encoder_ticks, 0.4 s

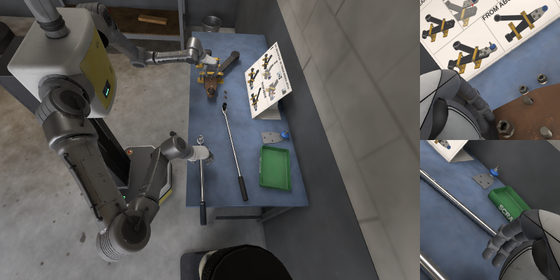R joints 43 70 -87 134 8 -62 90, 486 -224 146, 0 0 -100, 99 17 0, 43, tips 14 21 134, 25 81 135, 7 80 136, -11 81 131. L joints 8 30 -8 107 19 -74 19, 593 400 101, -1 2 -100, -100 -3 1, 28, tips 16 -32 134, 19 -81 137, 6 -71 135, -11 -43 71. Torso joints 873. Base. Camera 442 -615 1025, 10 49 -87, 99 -8 7
2536,2840,1063,3573,2134,1340,3068,43,14,21,134,25,81,135,7,80,136,-11,81,131,2138,2390,1962,3269,2265,1205,2267,28,16,-32,134,19,-81,137,6,-71,135,-11,-43,71,873,0,0,2048

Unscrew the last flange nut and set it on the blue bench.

2534,2843,1064,3572,2133,1345,3068,43,14,20,135,25,80,135,7,80,136,-11,81,131,2137,2378,1957,3277,2263,1209,2276,10,15,-35,134,26,-64,135,7,-64,135,-11,-43,71,873,0,0,2048
